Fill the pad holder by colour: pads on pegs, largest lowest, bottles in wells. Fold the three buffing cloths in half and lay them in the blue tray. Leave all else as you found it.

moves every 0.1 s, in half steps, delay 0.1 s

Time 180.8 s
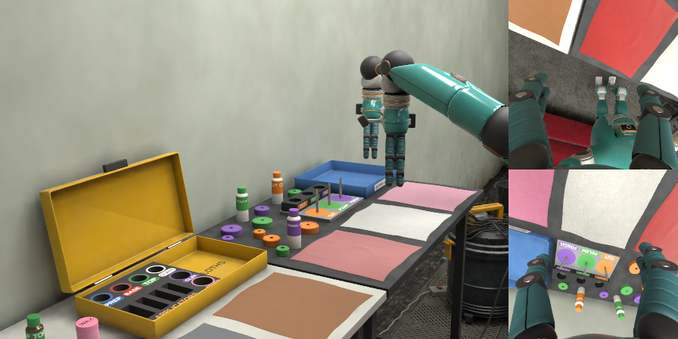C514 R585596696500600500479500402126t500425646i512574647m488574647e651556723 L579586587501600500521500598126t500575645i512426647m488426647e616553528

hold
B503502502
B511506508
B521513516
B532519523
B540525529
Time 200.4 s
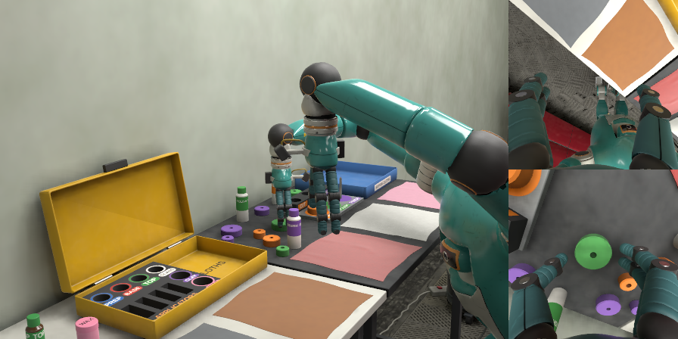C514 R517639670500600500509500400076t500453646i512546647m488546647e582579705 L530586517501600500490500600126t500575645i512426647m488426647e584553472

R500516500e503494499
R500512500
hold
hold
hold
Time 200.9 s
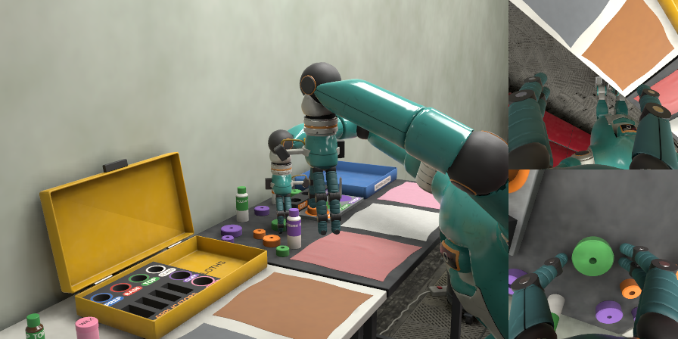C514 R517643669500600500509500400076t500453646i512546647m488546647e582579705 L530586517501600500490500600126t500575645i512426647m488426647e584553472

Rt500508500i500492500m500492500
Rt500512500i500488500m500488500
Rt500511500i500488500m500488500
Rt500503500i500497500m500497500
Ri500498500m500499500
Rt500503500i500498500m500498500
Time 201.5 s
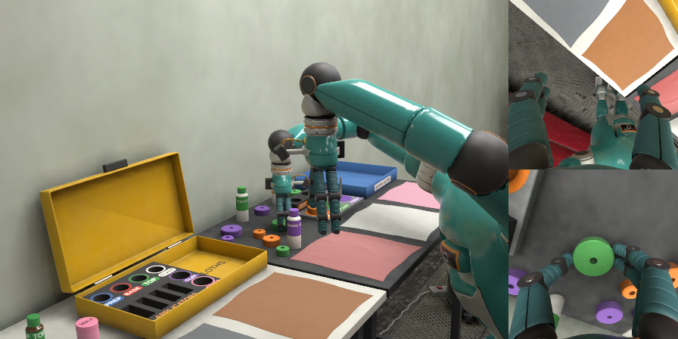C514 R517643670500600500509500400053t500464646i512534646m488535647e582579705 L530586517501600500490500600126t500575645i512426647m488426647e584553472

Rt500507499i500495499m500495499
Rt500508499i500495499m500494499
Ri500494499m500493499
Rt500507499
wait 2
R500484500
R500466500
R500448500
R502436501t500505499i500496500m500496500
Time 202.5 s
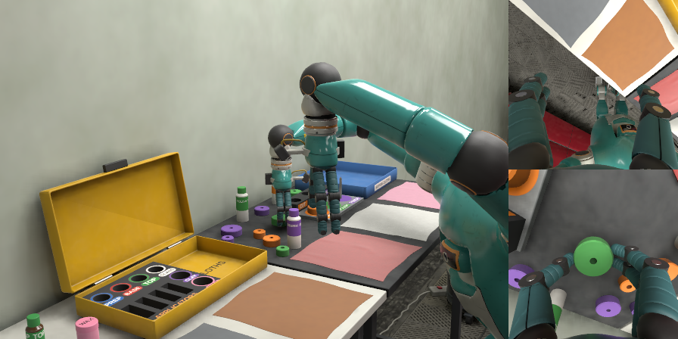C514 R517638670500600500509500400051t500466645i512533646m488534646e582578705 L530586517501600500490500600126t500575645i512426647m488426647e584553472

R503422504i500497500
R509414509t500504500i500498500m500497500
R525422526t500502500i500499500m500498500
R542438546t500501500
R555466559m500499500
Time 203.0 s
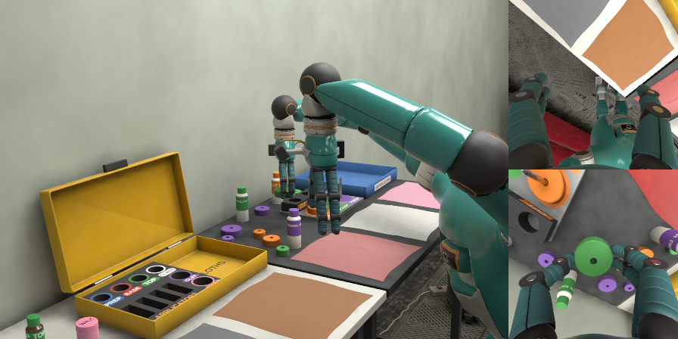C514 R521618674500600500509500400050t500466646i512533647m488534647e585576706 L530586517501600500490500600126t500575645i512426647m488426647e584553472

R562488564i500500499
R563498565t500501500
R563500565
R560502564i500499500
R554502558t500503499i500498500m500497499e560522514
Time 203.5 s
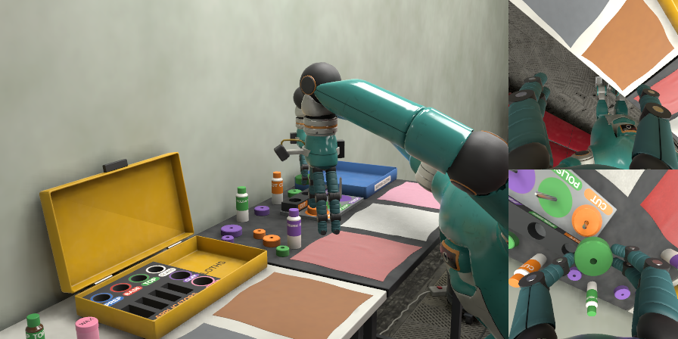C514 R538615691500600500509500400051t500465646i512533646m488534647e603580713 L530586517501600500490500600126t500575645i512426647m488426647e584553472

R550502552e553522511
R547502548t500504499i500497500m500496499e553514506
R543502544e550504503
R538502539e545500500
R532502534m500497500e541496498
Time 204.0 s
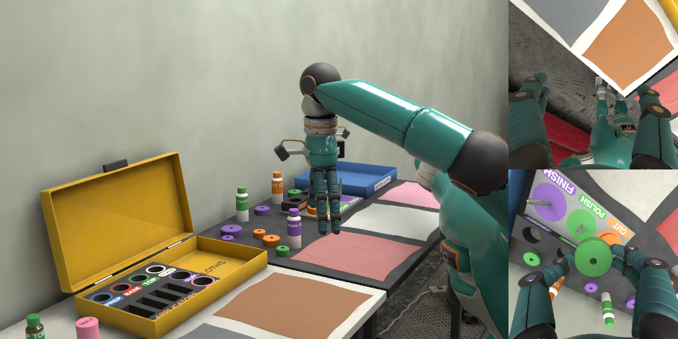C514 R550615704500600500509500400050t500466645i512532646m488533646e618584715 L530586517501600500490500600126t500575645i512426647m488426647e584553472

R528504530t500503500e536490496
R521510521i500499500m500498500e527490496
R513518515t500502500e524494496
R505520507t500501500m500499500e515492496
R503516504e511492496
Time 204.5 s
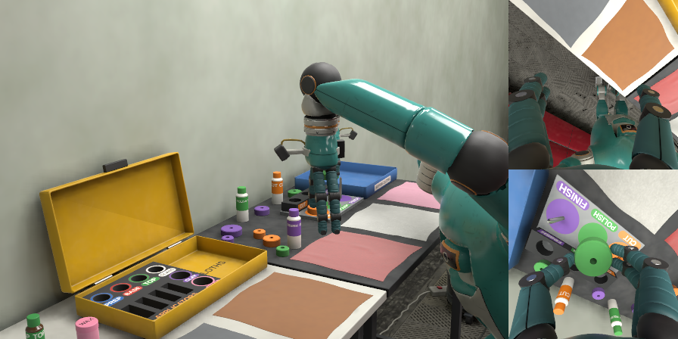C514 R556618711500600500509500400050t500466645i512532646m488533647e626582715 L530586517501600500490500600126t500575645i512426647m488426647e584553472

R500508500i500500501
Rt500501500m500499500
hold
hold
R500506500
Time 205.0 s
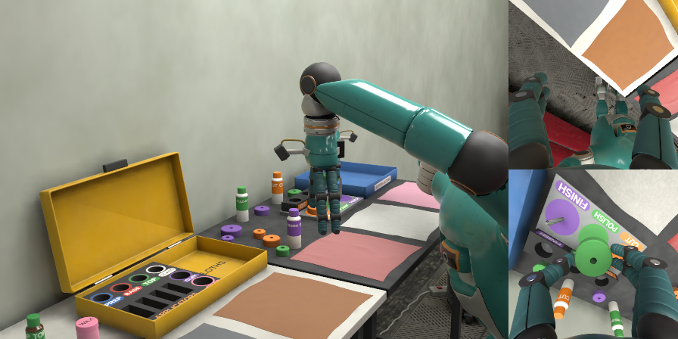C514 R556620711500600500509500400050t500466646i512533647m488533647e628581714 L530586517501600500490500600126t500575645i512426647m488426647e584553472

R501510498
R501514498m500499500
R500516500
R501516503
R500514500
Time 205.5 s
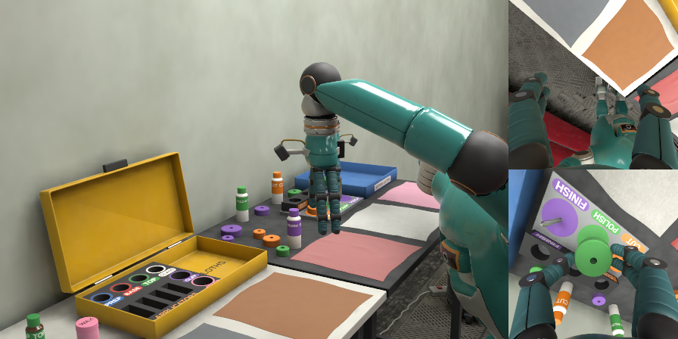C514 R556623710500600500509500400051t500466646i512533647m488534647e628581714 L530586517501600500490500600126t500575645i512426647m488426647e584553472

R500518500
R500526500
R500534500
R500540500
R500538500
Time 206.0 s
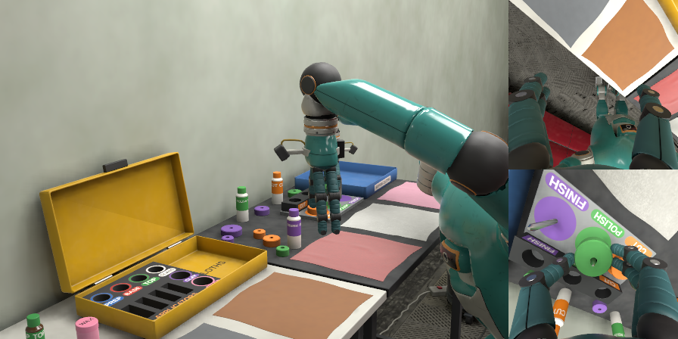C514 R556630711500600500509500400051t500465646i512533647m488534647e630581714 L530586517501600500490500600126t500575645i512426647m488426647e584553472

R500536500e504506502
R500530500e504508502
R500526500
R502520501
R500516500
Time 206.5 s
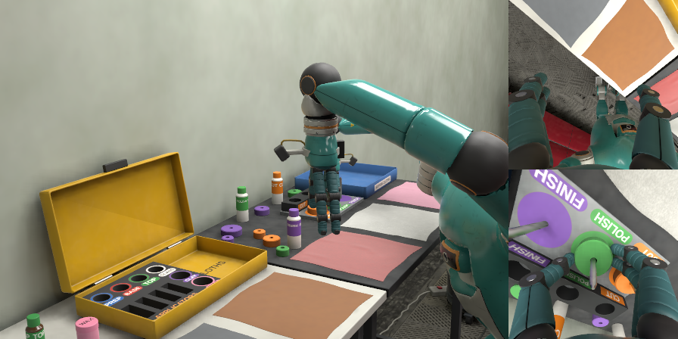C514 R556639711500600500509500400051t500465646i512533647m488534647e630582714 L530586517501600500490500600126t500575645i512426647m488426647e584553472

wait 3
Rt500501500m500499500
Rt500499500m500499500
Rt500498500i500502500m500502500
Rt500497500i500503500m500503500
Rt500496500i500505500m500505500
Rt500492500i500511500m500509500
Ri500513500m500511500
Ri500512500m500510500
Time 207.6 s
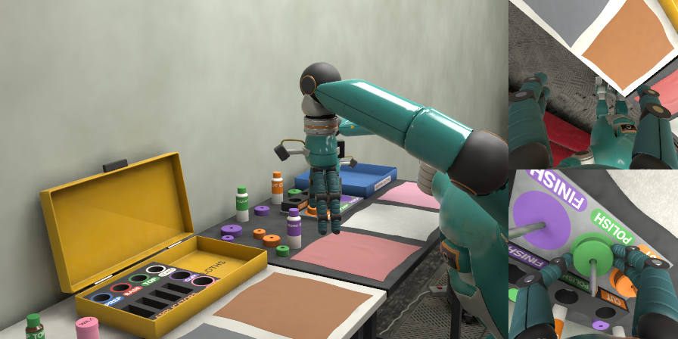C514 R556640711500600500509500400059t500460646i512536647m488537647e631582714 L530586517501600500490500600126t500575645i512426647m488426647e584553472

Ri500509500
Rm500504500
hold
Ri500501500m500501500
Ri500499500
Ri500498500m500499500
Ri500497500
R500492500i500497500m500498500
R500478500i500496500
